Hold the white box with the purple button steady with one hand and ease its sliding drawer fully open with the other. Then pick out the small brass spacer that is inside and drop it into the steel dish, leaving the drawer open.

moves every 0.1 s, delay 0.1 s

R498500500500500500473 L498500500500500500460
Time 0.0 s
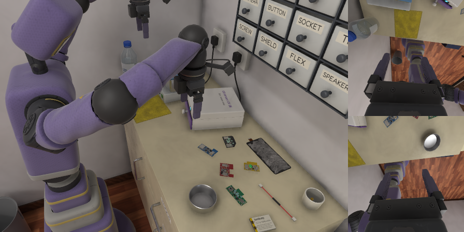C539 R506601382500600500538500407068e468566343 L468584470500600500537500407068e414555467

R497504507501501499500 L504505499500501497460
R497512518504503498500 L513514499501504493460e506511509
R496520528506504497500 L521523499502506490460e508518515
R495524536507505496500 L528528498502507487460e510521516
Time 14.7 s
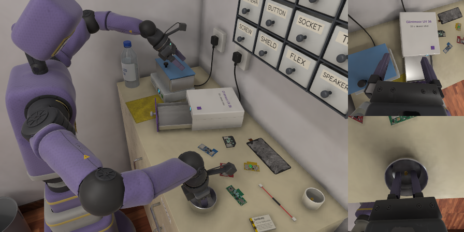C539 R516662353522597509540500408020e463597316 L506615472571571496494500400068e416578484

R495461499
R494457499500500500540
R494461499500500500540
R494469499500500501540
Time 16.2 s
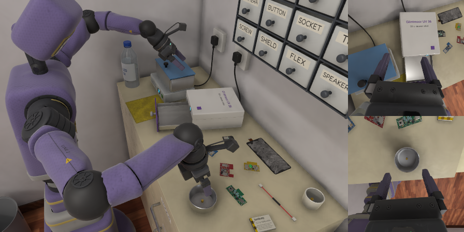C539 R514639352522597510540500408068e458594312 L505615472571571496493500400068e416578484

done
